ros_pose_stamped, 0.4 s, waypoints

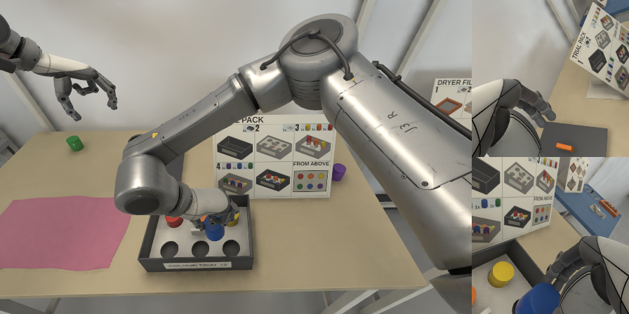R 415 49 182, 0 -1 -100, 34 -94 1, 39, tips 14 22 134, 26 78 136, 7 78 135, -11 47 60. L 633 350 365, 0 0 -100, -71 71 0, 68, tips 12 -9 134, 26 -93 136, 6 -93 136, -11 -43 72. Base. Head -1 44. Camera 138 2 666, 72 -2 -69, -2 -100 0
right_pose: {position: {x: 0.4152, y: 0.0487, z: 0.1817}, orientation: {x: 0.985, y: 0.175, z: -0.003, w: 0.006}}
right_gripper: {position: 0.0395}
right_thumb: {thumb_x: 0.0139, thumb_y: 0.0223, thumb_z: 0.1338}
right_index: {index_x: 0.0260, index_y: 0.0777, index_z: 0.1356}
right_middle: {middle_x: 0.0072, middle_y: 0.0782, middle_z: 0.1351}
right_ring: {ring_x: -0.0107, ring_y: 0.0470, ring_z: 0.0601}
left_pose: {position: {x: 0.6328, y: 0.3500, z: 0.3654}, orientation: {x: -0.382, y: 0.924, z: -0.001, w: 0.000}}
left_gripper: {position: 0.0679}
left_thumb: {thumb_x: 0.0118, thumb_y: -0.0089, thumb_z: 0.1339}
left_index: {index_x: 0.0262, index_y: -0.0931, index_z: 0.1358}
left_middle: {middle_x: 0.0064, middle_y: -0.0929, middle_z: 0.1358}
left_ring: {ring_x: -0.0106, ring_y: -0.0430, ring_z: 0.0716}
base: {forward: 0.0000, left: 0.0000, turn_left: 0.000}
head: {pan: -0.024, tilt: 0.764}

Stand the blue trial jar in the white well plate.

right_pose: {position: {x: 0.4104, y: 0.0968, z: 0.1157}, orientation: {x: 0.985, y: 0.172, z: 0.000, w: 0.001}}
right_gripper: {position: 0.0246}
right_thumb: {thumb_x: 0.0120, thumb_y: 0.0512, thumb_z: 0.1258}
right_index: {index_x: 0.0240, index_y: 0.0632, index_z: 0.1321}
right_middle: {middle_x: 0.0063, middle_y: 0.0656, middle_z: 0.1311}
right_ring: {ring_x: -0.0106, ring_y: 0.0463, ring_z: 0.0602}
left_pose: {position: {x: 0.6338, y: 0.3489, z: 0.3651}, orientation: {x: -0.386, y: 0.923, z: -0.001, w: -0.003}}
left_thumb: {thumb_x: 0.0113, thumb_y: -0.0090, thumb_z: 0.1338}
left_index: {index_x: 0.0261, index_y: -0.0932, index_z: 0.1358}
left_middle: {middle_x: 0.0064, middle_y: -0.0931, middle_z: 0.1358}
base: {forward: -0.0002, left: -0.0005, turn_left: 0.000}
